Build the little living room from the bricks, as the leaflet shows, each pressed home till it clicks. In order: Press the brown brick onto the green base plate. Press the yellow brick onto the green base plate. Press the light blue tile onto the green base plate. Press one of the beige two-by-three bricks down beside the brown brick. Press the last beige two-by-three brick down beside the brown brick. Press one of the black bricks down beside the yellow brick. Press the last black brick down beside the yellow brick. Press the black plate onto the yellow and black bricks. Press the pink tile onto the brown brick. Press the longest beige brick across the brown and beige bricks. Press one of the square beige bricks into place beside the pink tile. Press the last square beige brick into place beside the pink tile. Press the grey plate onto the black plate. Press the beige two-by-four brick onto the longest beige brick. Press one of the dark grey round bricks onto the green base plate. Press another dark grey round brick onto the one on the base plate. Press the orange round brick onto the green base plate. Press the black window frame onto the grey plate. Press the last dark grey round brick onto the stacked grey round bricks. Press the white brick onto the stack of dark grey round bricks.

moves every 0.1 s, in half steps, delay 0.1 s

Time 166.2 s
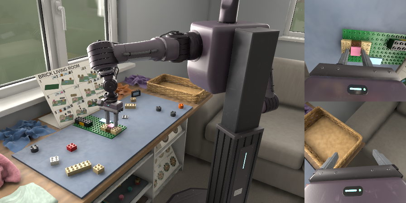C524 R605633648488574566598499519110e644624533 L455658532500600500413500549039e460555467

hold
hold
L502500500500500500473
hold
hold
hold
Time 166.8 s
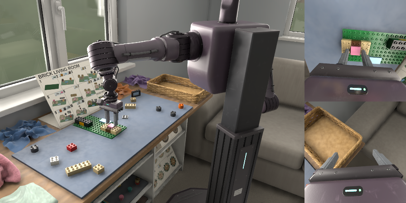C524 R605633648488574566598499519110e644624533 L455658532500600500413500549039e460555467

hold
hold
hold
L502502498
L502506498
